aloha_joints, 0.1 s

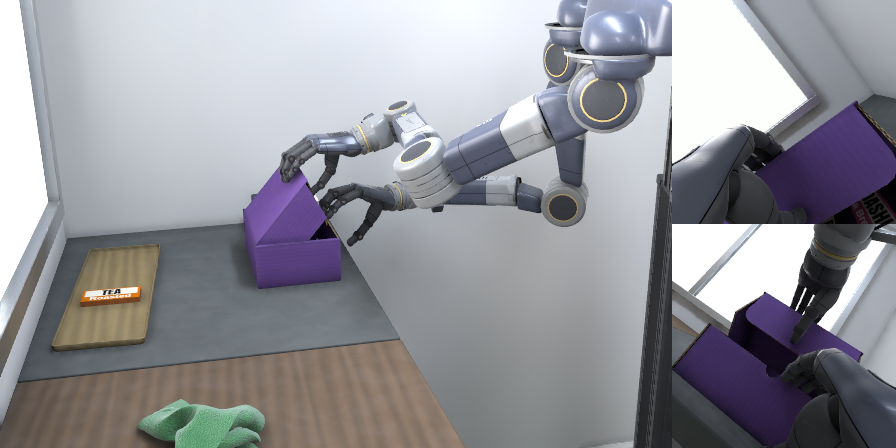R joints 51 7 -40 81 97 -52 -95, 546 -129 55, 60 52 -60, 46 40 80, 76, tips 15 2 124, 21 91 125, 4 95 125, -13 93 121, -28 93 108. L joints -12 64 -74 66 -11 -95 89, 613 -62 169, 51 19 -84, -78 -30 -55, 48, tips 15 -16 124, 21 -79 125, 4 -79 125, -13 -80 122, -28 -82 109. Torso joints 619. Base. Camera 271 1506 610, 16 -94 -31, -99 -16 -3
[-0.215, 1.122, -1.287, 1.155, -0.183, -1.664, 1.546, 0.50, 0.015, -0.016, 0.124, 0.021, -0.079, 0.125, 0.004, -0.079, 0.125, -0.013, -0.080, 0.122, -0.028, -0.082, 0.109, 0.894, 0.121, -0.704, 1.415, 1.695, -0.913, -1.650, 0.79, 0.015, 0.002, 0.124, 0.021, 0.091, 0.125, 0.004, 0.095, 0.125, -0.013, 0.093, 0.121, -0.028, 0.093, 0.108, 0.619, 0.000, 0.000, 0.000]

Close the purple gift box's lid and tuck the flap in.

[-0.229, 1.082, -1.369, 1.119, -0.268, -1.658, 1.637, 0.56, 0.015, -0.012, 0.125, 0.021, -0.080, 0.126, 0.004, -0.080, 0.125, -0.013, -0.080, 0.122, -0.028, -0.082, 0.109, 0.891, 0.125, -0.706, 1.410, 1.688, -0.908, -1.643, 0.63, 0.015, 0.002, 0.124, 0.021, 0.090, 0.126, 0.005, 0.087, 0.125, -0.013, 0.090, 0.122, -0.028, 0.094, 0.108, 0.619, 0.000, 0.000, 0.000]
